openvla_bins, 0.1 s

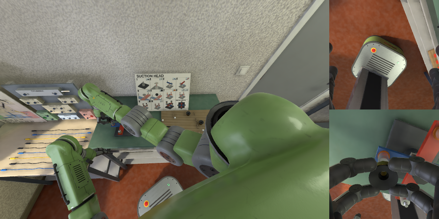R -365 73 737, 1 62 79, 93 -30 23, 12, tips 19 -15 129, 18 13 129, -18 13 130, -18 -14 130. L -387 303 617, 0 62 78, 44 -70 56, 126, tips 18 74 147, 18 -74 147, -18 -74 147, -18 74 147. Base. Head -35 52. Camera 743, 0 -62 -79

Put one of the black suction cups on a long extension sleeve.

128 128 128 128 128 128 0 128 128 128 128 128 128 128 128 128 128 128 128 128 128 128 128 128 128 255 128 128 128 128 128 128 128 128 128 128 128 128 128 128 128 128 128
